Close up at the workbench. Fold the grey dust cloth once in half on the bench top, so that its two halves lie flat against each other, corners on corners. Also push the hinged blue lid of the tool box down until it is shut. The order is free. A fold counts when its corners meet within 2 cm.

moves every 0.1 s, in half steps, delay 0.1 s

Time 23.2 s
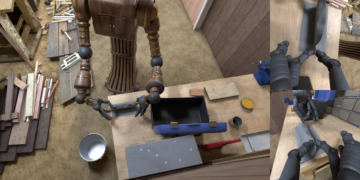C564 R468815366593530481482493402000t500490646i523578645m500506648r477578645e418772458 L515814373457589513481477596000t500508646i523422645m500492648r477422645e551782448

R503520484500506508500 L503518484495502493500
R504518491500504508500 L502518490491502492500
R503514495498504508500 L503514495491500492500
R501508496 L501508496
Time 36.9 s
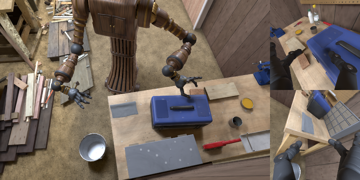C564 R427799376590534471504430429076t500453645i523603629m500546647r477603629e397783475 L608774384579548463446528420077t500549645i523398629m500454647r477398629e609751477

L484474517496500481500
L481464525495500473500
L478458528492500468500
L478456530492500468500
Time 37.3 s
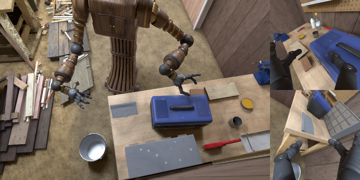C564 R427799376590534471504430429076t500453645i523603629m500546647r477603629e397783475 L606769387584539462449531420077t500548645i523398629m500454647r477398629e605758479

L480458531492500468500
L482462527494500470500
L485470522495500476500
L494484511496498487500
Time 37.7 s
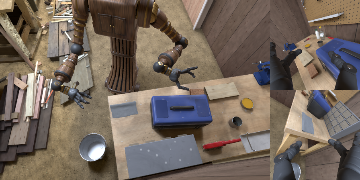C564 R427799376590534471504430429076t500453645i523603629m500546647r477603629e397784475 L601759394591514460458539418077t500548645i523398629m500454647r477398629e598768484

hold
R500500498
L500500500
hold
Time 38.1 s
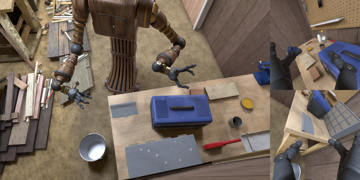C564 R427799376590534471504430429076t500453645i523603629m500546647r477603629e397783475 L600757395592508461461540417077t500548645i523398629m500454647r477398629e596771485

hold
R498498502 L498500500
hold
hold
